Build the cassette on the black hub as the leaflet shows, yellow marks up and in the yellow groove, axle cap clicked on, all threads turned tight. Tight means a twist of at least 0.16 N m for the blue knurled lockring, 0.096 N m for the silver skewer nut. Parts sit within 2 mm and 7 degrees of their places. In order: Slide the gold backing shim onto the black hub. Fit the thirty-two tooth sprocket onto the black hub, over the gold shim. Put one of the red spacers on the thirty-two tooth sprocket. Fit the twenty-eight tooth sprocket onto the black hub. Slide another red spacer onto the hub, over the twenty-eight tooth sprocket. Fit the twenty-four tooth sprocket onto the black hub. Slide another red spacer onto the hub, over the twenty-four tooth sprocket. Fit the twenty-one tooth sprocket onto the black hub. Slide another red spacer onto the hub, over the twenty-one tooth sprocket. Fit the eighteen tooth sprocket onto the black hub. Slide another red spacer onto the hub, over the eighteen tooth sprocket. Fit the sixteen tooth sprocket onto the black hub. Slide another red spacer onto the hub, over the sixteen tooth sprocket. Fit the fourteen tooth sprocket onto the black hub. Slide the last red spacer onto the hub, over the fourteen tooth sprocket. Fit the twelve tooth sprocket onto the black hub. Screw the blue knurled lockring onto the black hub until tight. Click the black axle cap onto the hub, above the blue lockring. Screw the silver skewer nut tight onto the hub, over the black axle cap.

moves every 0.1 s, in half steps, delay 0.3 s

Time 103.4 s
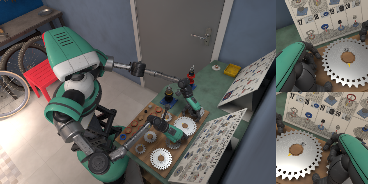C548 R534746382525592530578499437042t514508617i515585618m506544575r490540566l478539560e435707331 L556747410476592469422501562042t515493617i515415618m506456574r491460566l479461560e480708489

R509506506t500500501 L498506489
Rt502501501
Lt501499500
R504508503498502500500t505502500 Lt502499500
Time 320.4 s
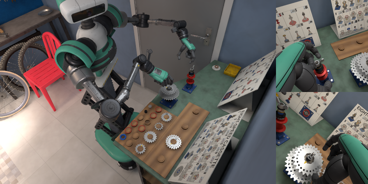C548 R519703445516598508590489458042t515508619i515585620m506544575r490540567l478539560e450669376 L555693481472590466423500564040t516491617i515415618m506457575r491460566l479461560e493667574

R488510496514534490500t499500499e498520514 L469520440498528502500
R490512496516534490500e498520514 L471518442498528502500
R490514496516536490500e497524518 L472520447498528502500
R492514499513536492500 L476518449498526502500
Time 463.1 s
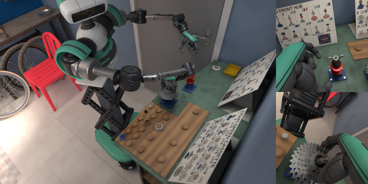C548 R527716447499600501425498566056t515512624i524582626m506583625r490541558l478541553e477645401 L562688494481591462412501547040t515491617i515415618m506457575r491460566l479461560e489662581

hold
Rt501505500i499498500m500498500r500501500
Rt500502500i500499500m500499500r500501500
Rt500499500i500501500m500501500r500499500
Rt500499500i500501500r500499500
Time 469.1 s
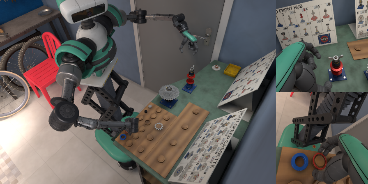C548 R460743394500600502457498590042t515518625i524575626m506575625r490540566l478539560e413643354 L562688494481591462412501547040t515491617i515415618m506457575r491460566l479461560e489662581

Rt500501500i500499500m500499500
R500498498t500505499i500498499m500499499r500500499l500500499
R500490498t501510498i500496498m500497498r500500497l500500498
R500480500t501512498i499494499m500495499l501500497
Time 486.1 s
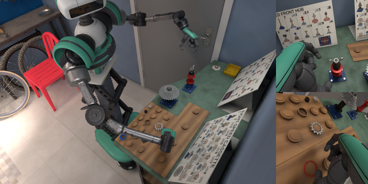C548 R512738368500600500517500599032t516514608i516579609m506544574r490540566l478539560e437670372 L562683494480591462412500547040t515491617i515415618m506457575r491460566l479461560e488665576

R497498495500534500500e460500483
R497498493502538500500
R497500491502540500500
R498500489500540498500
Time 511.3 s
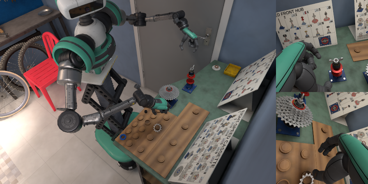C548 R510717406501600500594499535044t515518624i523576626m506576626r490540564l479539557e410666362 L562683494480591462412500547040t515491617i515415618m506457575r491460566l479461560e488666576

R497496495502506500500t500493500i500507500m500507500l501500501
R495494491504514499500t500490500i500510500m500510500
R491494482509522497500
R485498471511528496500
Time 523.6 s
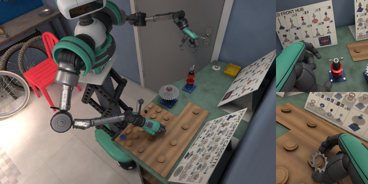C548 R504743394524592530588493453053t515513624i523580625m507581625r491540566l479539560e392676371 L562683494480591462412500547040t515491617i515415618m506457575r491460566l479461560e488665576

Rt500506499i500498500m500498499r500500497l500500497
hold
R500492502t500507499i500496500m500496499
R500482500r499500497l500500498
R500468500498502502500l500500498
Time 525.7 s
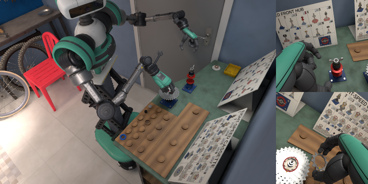C548 R522702435508599509575500433044t515516624i524574625m507577626r490541564l479540558e439689393 L562683494480591462412500547040t515491617i515415618m506457575r491460566l479461560e488665576

R510544524495506505500
R504544511497504504500t500501500e502504511
R499538504498504502500
R500522498
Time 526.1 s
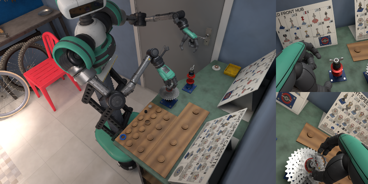C548 R527707446502600503570501428045t516516625i524574625m507577626r490541565l478540558e450688407 L562683494480591462412500547040t515491617i515415618m506457575r491460566l479461560e488665576

R500508500
hold
Rt499501500
R498500500
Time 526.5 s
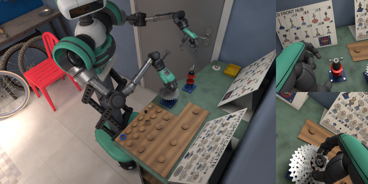C548 R528714447501600501568500427045t516516625i524574625m507577626r490541565l478540558e450689409 L562683494480591462412500547040t515491617i515415618m506457575r491460566l479461560e488666576

R498502500494500497500
R498504502489498494500
R496506501485498491500
R496506501485498491500
R498506502
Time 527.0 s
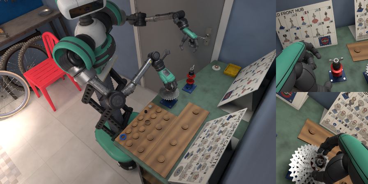C548 R528714447501600500568499427045t515515625i524574625m507577626r490541565l478540558e450689409 L562683494480591462412500547040t515491617i515415618m506457575r491460566l479461560e488666576

R500504500496500499500
hold
hold
R500500500496498501500
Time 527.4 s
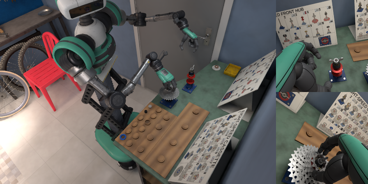C548 R527715447507599491569489428045t515515625i524574625m507577626r490541565l478540558e450689409 L562683494480591462412500547040t515491617i515415618m506457575r491460566l479461560e488666576

R502500500491498503500
R502500500493498503500
hold
hold
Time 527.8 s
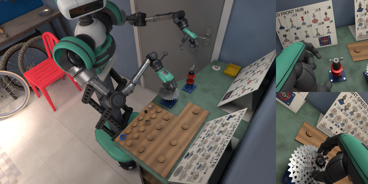C548 R527715447506599489569488429045t515515625i524574625m507577626r490541565l478540558e450689409 L562683494480591462412500547040t515491617i515415618m506457575r491460566l479461560e488666576

R500500500498500502500
R500502500495500503500
hold
hold
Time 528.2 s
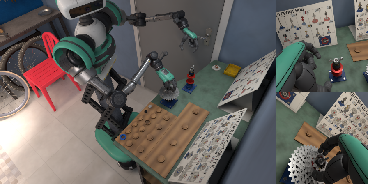C548 R527715447505599487570487430045t515515625i524574625m507576626r490541565l478540558e451688410 L562683494480591462412500547040t515491617i515415618m506457575r491460566l479461560e488666576

R500500500
hold
R500502502498502500500
R501502504
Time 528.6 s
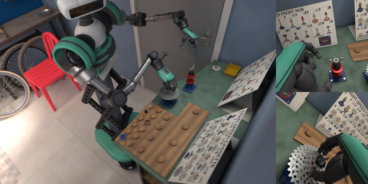C548 R527715447503599485570487430045t515515625i524574625m507576626r490541565l478540558e452688410 L562683494480591462412500547040t515491617i515415618m506457575r491460566l479461560e488666576

R501502504498502500500
hold
Rt502501500
Rt501501500
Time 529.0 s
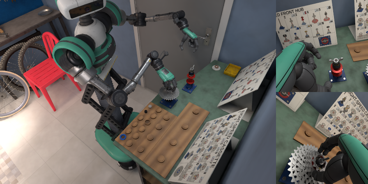C548 R527715447503599484570487429045t514516625i524574625m507577626r490541565l478540558e452688411 L562683494480591462412500547040t515491617i515415618m506457575r491460566l479461560e488666576

Rm500499500
hold
Rt500499500m500501500
Rt500498500i500502500m500502500
Rt500497500i500503500m500503500
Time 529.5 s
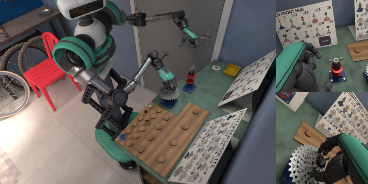C548 R528715448503599484569486429045t514516624i524574625m507577626r490541565l478540558e453688412 L562683494480591462412500547040t515491617i515415618m506457575r491460566l479461560e488666576

Rt500496500i500503500m500503500
Rt501493500i500507500m500506500
Rt501491500i500508500m500506500r500500501l500500501
Rt502492500m500505499
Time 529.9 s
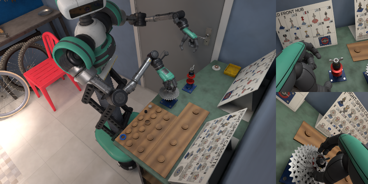C548 R528715448503599484569486429047t513515624i524576625m507579626r490541565l478540558e453688412 L562683494480591462412500547040t515491617i515415618m506457575r491460566l479461560e488666576

Rt501498500
Rt501502500r500499501
Rt500503500
hold
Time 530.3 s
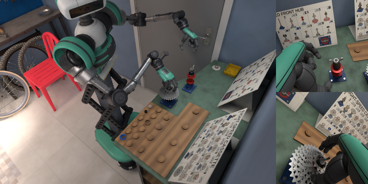C548 R528716448503599484569486429061t514507624i524583625m507584626r490541565l478539559e453688412 L562683494480591462412500547040t515491617i515415618m506457575r491460566l479461560e488666576

Rm499499500
hold
R498498498t500503500i500497500m500497500
R498494498508500501500t500508500i500491500m500492500
R501490496518498503500t500512500i500488500m500488500
R501486496522498504500t500511500i500488500m500488500
R501486496522500504500t500510500i500490500m500488500
R501490496514500502500t500509500i500495500m500495500
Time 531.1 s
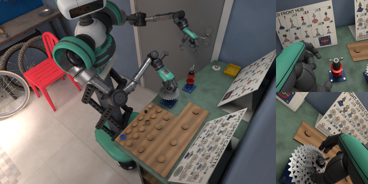C548 R527715447503599485569488429056t515511624i524581625m506582625r490540566l478540559e452688411 L562683494480591462412500547040t515491617i515415618m506457575r491460566l479461560e488666576

R501492494t500503500i500496500m500496500
R501494496502500500500t500504500
Rt500504499i499497500m500497500r500500499
Rt500502500i499500500m500499500r499500500
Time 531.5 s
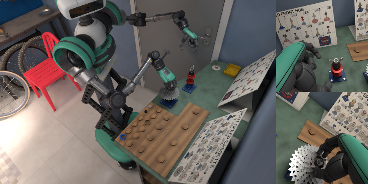C548 R528713447501600499570499428031t515522625i524569625m506569625r490540566l478540559e450689409 L562683494480591462412500547040t515491617i515415618m506457575r491460566l479461560e488666576

Ri500501500
hold
R498504500
R498508500r501500500
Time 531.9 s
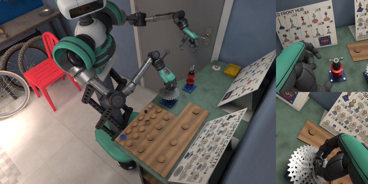C548 R528712447500600500570500428023t515528624i523566625m506566625r490540566l478540559e450689409 L562683494480591462412500547040t515491617i515415618m506457575r491460566l479461560e488666576

R498510500
R500506500
hold
hold
hold
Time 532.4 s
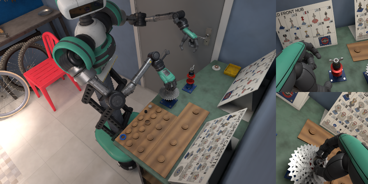C548 R527714447500600500570500428024t515527625i524567625m506566625r490540566l478540559e450689409 L562683494480591462412500547040t515491617i515415618m506457575r491460566l479461560e488666576

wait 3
R500502502500502500500
hold
R500502502500504500500
hold
R502502502500504500500
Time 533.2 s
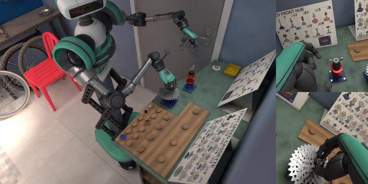C548 R527714447500600500569500428024t515527625i524567625m506566625r490540566l478540559e450689409 L562683494480591462412500547040t515491617i515415618m506457575r491460566l479461560e488666576

R500502502500500500500
R500502500500496500500t500499500m500501501
hold
Rt500499500
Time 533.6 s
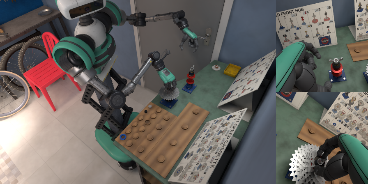C548 R527714447500600500568500427024t515528624i524567625m506566625r490540566l478540559e450689410 L562683494480591462412500547040t515491617i515415618m506457575r491460566l479461560e488666576

hold
hold
R498494498t500493500i500504500m501507500
R495488493t500492500m501509500e504494490
R488488488t500494500m500505500
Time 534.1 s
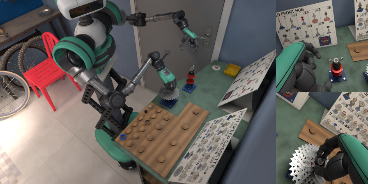C548 R527714447500600500569500428023t515528624i524567625m506566625r490540566l478540559e450689410 L562683494480591462412500547040t515491617i515415618m506457575r491460566l479461560e488666576

R483494483t500499500
R479498480i500501500m499498500
R479500480
R481500483t500501500
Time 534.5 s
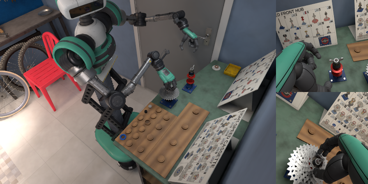C548 R526712446500600500569500428036t515521624i524571625m507573626r490540566l478540559e450689408 L562683494480591462412500547040t515491617i515415618m506457575r491460566l479461560e488666576

R483504483
R490508488
R495514495
hold
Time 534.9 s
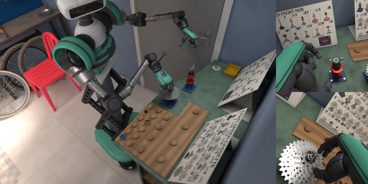C548 R522712442500600500569500428035t515522624i524571625m506571626r490540566l478540559e446690404 L562683494480591462412500547040t515491617i515415618m506457575r491460566l479461560e488666576

hold
R500500500
hold
hold
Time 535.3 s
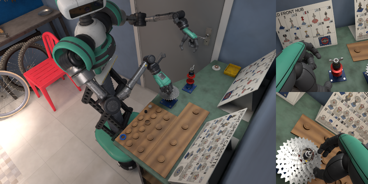C548 R521714441500600500569500428034t515522624i524571625m506571626r490540566l478540559e444691403 L562683494480591462412500547040t515491617i515415618m506457575r491460566l479461560e488666576

R500502500
R500506502
R500508502
R499506504
R499502504
R499500504
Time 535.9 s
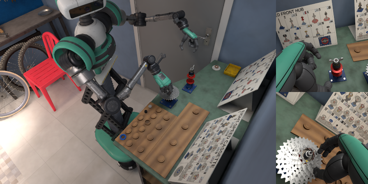C548 R521715441500600500569500428034t515522624i524571625m506571626r490540566l478540559e444691403 L562683494480591462412500547040t515491617i515415618m506457575r491460566l479461560e488666576

R499500504
R499500504
Ri500499500
hold
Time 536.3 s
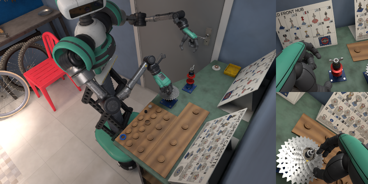C548 R521716442500600500569500428034t515522624i524572625m506571626r490540566l478540559e444691403 L562683494480591462412500547040t515491617i515415618m506457575r491460566l479461560e488666576

R499500504
hold
Ri500498500
hold
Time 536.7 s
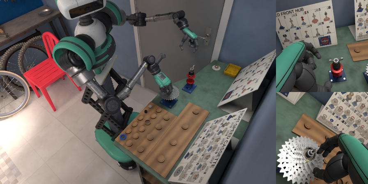C548 R521716442500600500569500428035t515522624i524572626m506571626r490540566l478540559e444691404 L562683494480591462412500547040t515491617i515415618m506457575r491460566l479461560e488666576

hold
R500498500t500494500i500504500m500506500
R501492496t500490500i501509499m500510500
R501484496i501510499
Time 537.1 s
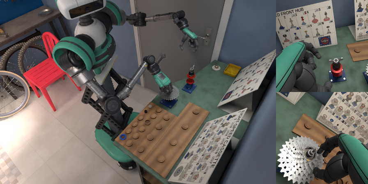C548 R520716442500600500569500428035t515522624i523572626m506571626r490540566l478540559e444691404 L562683494480591462412500547040t515491617i515415618m506457575r491460566l479461560e488666576

R501480496
R500484498i500502500
Ri499499501
hold
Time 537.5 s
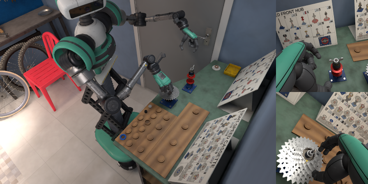C548 R521714442500600500569500428051t515514624i524580625m506580626r490540566l478540559e444691403 L562683494480591462412500547040t515491617i515415618m506457575r491460566l479461560e488666576

hold
R494498497500492500500
R489496492500484500500
R481496483500474500500
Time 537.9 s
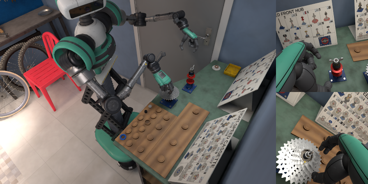C548 R521712442500600500569500428054t515512624i524582625m506581626r490540566l478540559e445691403 L562683494480591462412500547040t515491617i515415618m506457575r491460566l479461560e488666576

R474498475500466500500e463490441
R468498470500462500500
R466500472500462500500
R468502472500462500500
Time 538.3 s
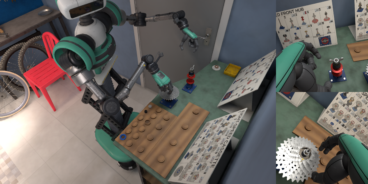C548 R519712440500600500576500435054t515512624i523581626m506581626r490540566l478540559e442691399 L562683494480591462412500547040t515491617i515415618m506457575r491460566l479461560e488666576

R468500472500462500500
R468500472502462500500
R468500472502460500500
R468500472500460500500
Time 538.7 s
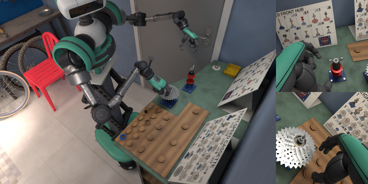C548 R512712434500600500591500459054t515512624i523581626m506581626r490540566l478540559e432688386 L562683494480591462412500547040t515491617i515415618m506457575r491460566l479461560e488665576

R468500472500462500500
R468500472502462500500
R468500472502462500500
R468500472502462500500
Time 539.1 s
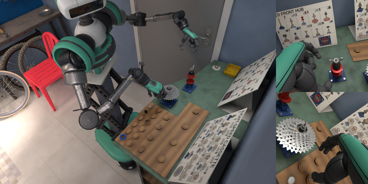C548 R505712429500600500599500486054t515512624i523581626m506581626r490540566l478540559e421681374 L562683494480591462412500547040t515491617i515415618m506457575r491460566l479461560e488665576

R468500472500462500500
R468498470500462500500
R468500472502462500500
R468500472502462500500
